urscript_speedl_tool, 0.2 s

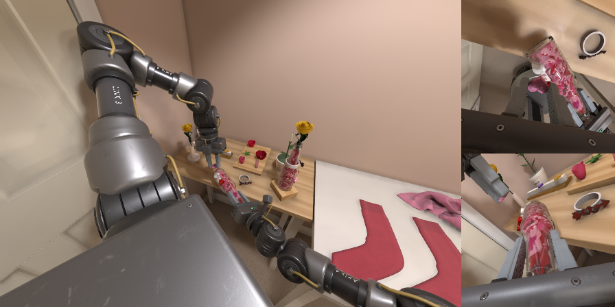R 18 516 374, -47 16 87, 83 42 37, 36. L -68 444 471, 8 99 -12, 94 -11 -31, 28. Base. Head 54 39. Camera 568, 0 63 78, 100 0 0

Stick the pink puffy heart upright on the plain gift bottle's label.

speedl(in_tool([0.000, 0.000, 0.000, 0.00, 0.00, 0.00]), a=5) # right
rq_move(192) # right
speedl(in_tool([0.008, 0.052, -0.014, -0.25, -0.35, -1.44]), a=5) # left
rq_move(198) # left
set_base([0.000, 0.000, 0.00])
set_head([0.00, 0.00])
